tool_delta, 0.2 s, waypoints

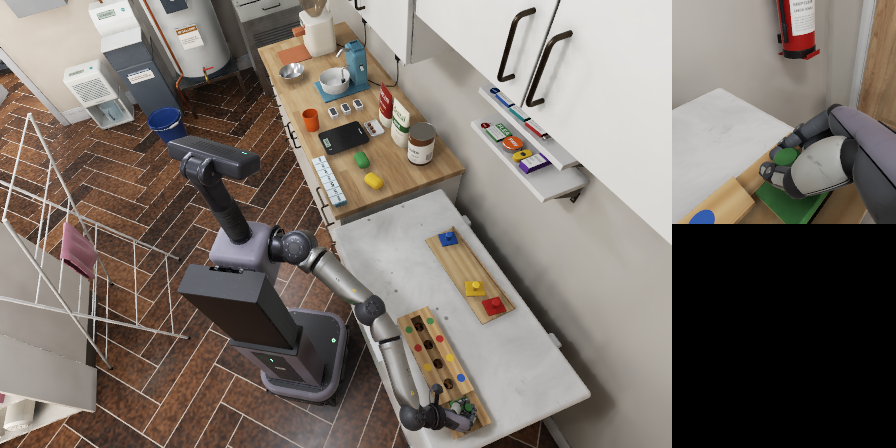R 244 1193 164, 57 58 59, 68 7 -73, 1, tips 15 29 103, 14 47 105, 5 38 52, -8 36 47. Base. Camera 1267, -10 82 57, 99 12 0

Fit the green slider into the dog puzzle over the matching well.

R498502505499502499499t500508497i501493498m500500501r500499501 B500500500
